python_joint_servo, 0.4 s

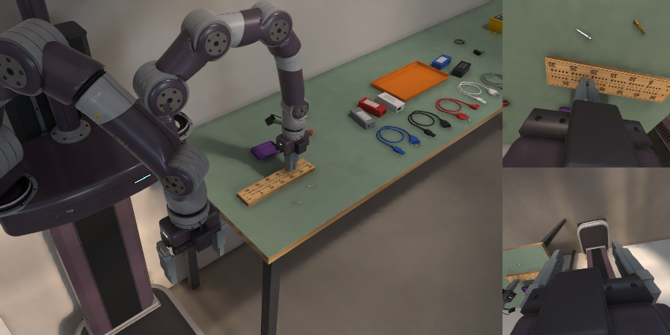R joints -33 19 30 83 0 48 33, 411 42 279, 0 0 -100, 0 -100 0, 94. L joints 81 49 31 87 0 12 -81, 121 565 44, 0 1 -100, -1 -100 -1, 4. Torso joints 825. Camera 890 -206 964, -59 47 -65, 62 78 0
right.servo_j([-0.577, 0.324, 0.531, 1.441, 0.000, 0.846, 0.577])
right.gripper.move(0.094)
left.servo_j([1.410, 0.863, 0.535, 1.520, -0.005, 0.213, -1.412])
left.gripper.move(0.004)
torso.move(0.825)

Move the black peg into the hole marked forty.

left.servo_j([1.412, 0.871, 0.534, 1.514, 0.004, 0.213, -1.423])
left.gripper.move(0.000)
